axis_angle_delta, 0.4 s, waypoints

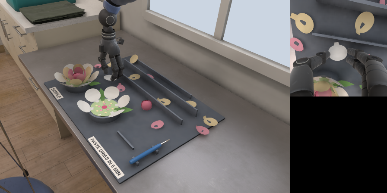R 621 -254 40, -3 -1 -100, -25 -97 1, 50, tips 0 -37 177, 15 35 178, -15 35 178. Base. Camera -132 -900 634, 69 41 -60, 53 -85 3

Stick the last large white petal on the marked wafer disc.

position: -0.1 0.2 -0.9; rotation: 0.25 -0.70 -0.67 0.7; gripper: 5.0; thumb: 0.0 0.0 0.0; index: 0.0 0.1 0.0; middle: 0.0 0.0 0.0
base: 0.0 0.0 0.0
